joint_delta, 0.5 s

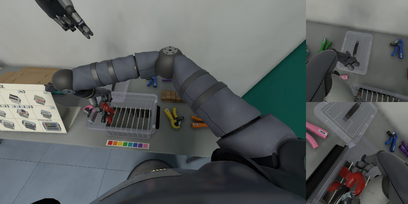R joints 93 -13 -95 78 75 -97 105, 451 152 193, -28 -3 -96, 92 -30 -26, 49, tips 15 14 124, 25 78 125, 6 78 125, -11 43 56, -22 42 51. L joints 113 32 -79 78 99 -94 77, 571 108 479, -25 -46 -85, -88 -26 39, 74, tips 15 -2 124, 24 -92 125, 6 -92 126, -10 -40 66, -22 -39 59. Torso joints 679. Base. Camera 122 -18 621, 57 -14 -81, -24 -97 0

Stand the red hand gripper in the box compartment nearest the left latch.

R426504499478435510481485t502529493i496486498m501484495r500500500l500500501 L499501501503499500502501t500500500i500500500m500500500r500500500l500500500 T501 B500500500
